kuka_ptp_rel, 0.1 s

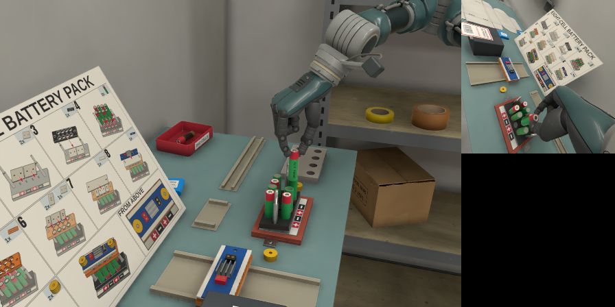R joints 121 63 -110 132 84 -55 36, 437 -105 148, 0 -1 -100, 80 60 0, 5, tips 17 32 124, 16 59 125, 7 45 63, -10 43 56, -22 42 51. Torso joints 627. Base. Camera 289 666 517, 30 -85 -44, -94 -33 0

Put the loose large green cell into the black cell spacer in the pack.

PTP_REL {A1 -0.43, A2 0.15, A3 -0.22, A4 0.53, A5 -1.36, A6 0.35, A7 0.67}
GRIP(0.0)
